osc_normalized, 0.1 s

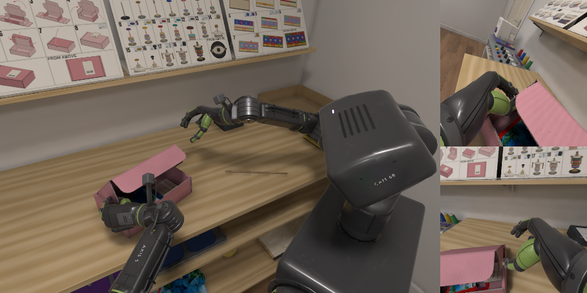R 579 -181 982, 43 53 -73, 88 -43 21, 60, tips 15 9 124, 23 84 126, 6 85 125, -10 40 66, -21 40 59. L 611 115 868, 84 -36 -40, -39 -92 0, 0, tips 16 -38 124, 24 -53 126, 6 -52 124, -10 -43 56, -22 -42 51. Base. Camera 27 387 1466, 49 -66 -57, -79 -61 2

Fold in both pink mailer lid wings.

[-0.008, 0.043, 0.031, -0.086, -0.014, 0.074, -0.25, 0.000, 0.000, 0.000, 0.000, 0.000, 0.000, 0.000, 0.000, 0.000, 0.000, 0.000, 0.000, 0.000, 0.000, 0.000, 0.000, 0.000, 0.000, 0.000, 0.000, 0.000, 1.00, 0.000, 0.000, 0.000, 0.000, 0.000, 0.000, 0.000, 0.000, 0.000, 0.000, 0.000, 0.000, 0.000, 0.000, 0.000, 0.000, 0.000, 0.000]
